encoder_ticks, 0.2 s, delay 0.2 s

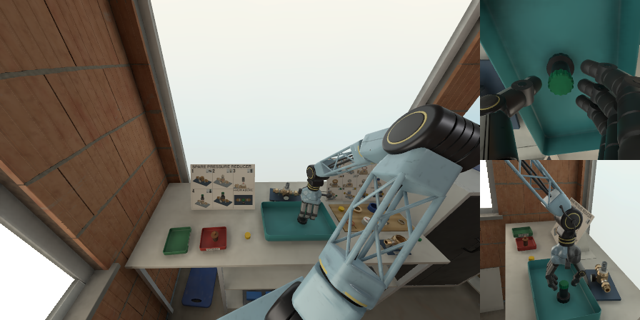R joints 77 36 39 116 -36 40 -159, 467 -411 100, -1 0 -100, -81 58 1, 53, tips 0 -39 176, 30 37 178, 0 37 179, -30 38 179. Torso joints 546. Camera 23 170 857, 78 -30 -55, -36 -93 0
2919,2461,2494,3370,1642,2505,243,53,0,-39,176,30,37,178,0,37,179,-30,38,179,546

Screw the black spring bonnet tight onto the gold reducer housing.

2911,2469,2484,3372,1631,2493,252,52,0,-39,176,30,36,178,0,36,178,-30,36,179,546
